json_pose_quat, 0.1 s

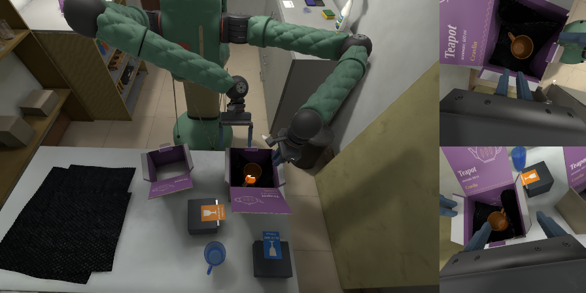R 720 230 973, 68 3 -74, 1 -100 -3, 96. L 788 379 973, 0 -21 -98, -100 -7 1, 16. Base. Camera 1210 182 1657, -57 -1 -82, -4 100 1
{"right": {"position": [0.720, 0.230, 0.973], "rotation": [0.017, -0.932, 0.002, -0.363], "gripper": 0.096}, "left": {"position": [0.788, 0.379, 0.973], "rotation": [0.074, 0.728, -0.678, 0.072], "gripper": 0.016}, "base": [0.000, 0.000, 0.000]}

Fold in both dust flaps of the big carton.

{"right": {"position": [0.720, 0.230, 0.971], "rotation": [0.018, -0.931, 0.001, -0.366]}, "left": {"position": [0.802, 0.426, 0.973], "rotation": [0.120, 0.709, -0.685, 0.119], "gripper": 0.000}, "base": [0.000, 0.000, -0.001]}
